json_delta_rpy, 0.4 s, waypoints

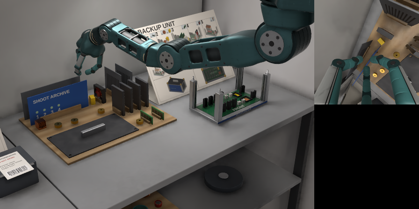R 782 -245 164, 43 -7 -90, -76 52 -40, 22, tips 0 -19 152, 17 10 152, -17 10 152. Base. Camera -21 1080 816, 32 -83 -46, -93 -36 -1

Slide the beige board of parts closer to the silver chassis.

{"arm": {"position": {"x": 0.0, "y": -0.1, "z": -20.7}, "thumb": {"thumb_x": 0.0, "thumb_y": 0.4, "thumb_z": 0.0}, "index": {"index_x": 0.0, "index_y": 0.6, "index_z": 0.1}, "middle": {"middle_x": 0.0, "middle_y": 0.6, "middle_z": 0.1}}, "base": {"forward": -0.2, "left": 0.0, "turn_left": 0.0}}
